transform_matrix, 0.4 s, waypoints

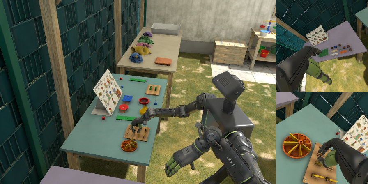R 498 -372 80, 3 0 -100, 90 -43 2, 12, tips 15 33 124, 24 60 125, 7 60 125, -10 41 64, -22 40 58. L 393 340 471, 0 0 -100, -100 0 0, 96, tips 15 12 123, 21 -106 124, 4 -106 125, -13 -107 122, -28 -104 102. Base. Camera 679 1007 1282, -12 -85 -52, -99 12 2
right matrix: 0.432 0.902 0.025 0.498 0.902 -0.432 0.001 -0.372 0.012 0.022 -1.000 0.080; gripper: 0.012; thumb: 0.015 0.033 0.124; index: 0.024 0.060 0.125; middle: 0.007 0.060 0.125; ring: -0.010 0.041 0.064; little: -0.022 0.040 0.058
left matrix: 0.000 -1.000 -0.002 0.393 -1.000 0.000 -0.002 0.340 0.002 0.002 -1.000 0.471; gripper: 0.096; thumb: 0.015 0.012 0.123; index: 0.021 -0.106 0.124; middle: 0.004 -0.106 0.125; ring: -0.013 -0.107 0.122; little: -0.028 -0.104 0.102
base: 0.000 0.000 0.000

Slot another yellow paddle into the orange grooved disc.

right matrix: 0.331 0.943 0.001 0.469 0.943 -0.331 -0.002 -0.401 -0.002 0.002 -1.000 0.064; thumb: 0.014 0.034 0.124; ring: -0.010 0.040 0.066; little: -0.021 0.040 0.059
left matrix: 0.000 -1.000 -0.001 0.392 -1.000 0.000 -0.001 0.339 0.001 0.001 -1.000 0.471
